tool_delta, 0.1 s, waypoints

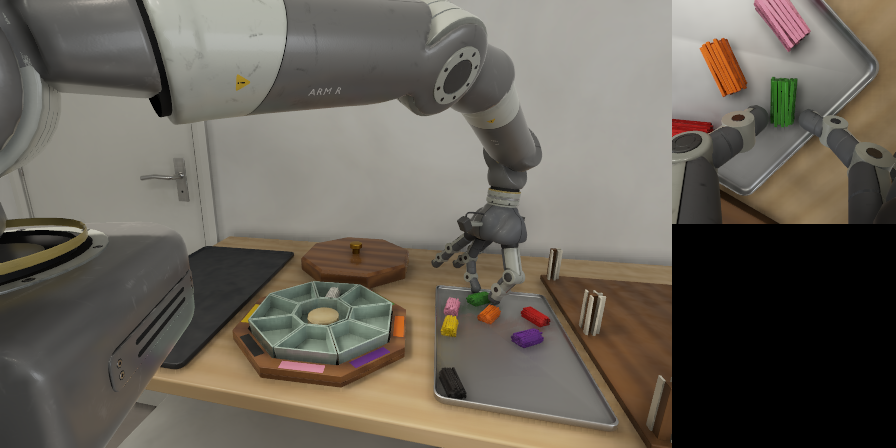R 303 340 701, -11 99 -5, -39 0 92, 29, tips 0 -27 176, 30 125 157, 0 25 178, -30 121 160. Base. Camera 1193, -1 27 96, 100 2 0

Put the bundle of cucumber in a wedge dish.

R499500504500500500491t500505500i500499501m500495500r500502499 B501500500
